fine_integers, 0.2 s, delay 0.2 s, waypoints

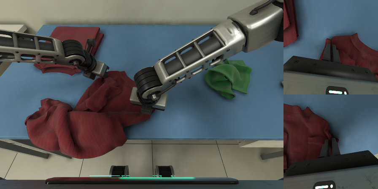R 347 -27 818, 21 -5 -98, -22 -98 0, 10. L 516 177 819, 40 -16 -90, -36 -93 0, 5. Base. Head 0 56. Camera 110 0 1261, 56 0 -83, 0 -100 0
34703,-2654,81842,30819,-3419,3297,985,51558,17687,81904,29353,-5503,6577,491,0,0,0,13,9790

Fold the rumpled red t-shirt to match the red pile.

34717,-2757,81763,30801,-3452,3161,406,51504,17778,81807,29486,-5474,6470,532,0,-1,-1,13,9782
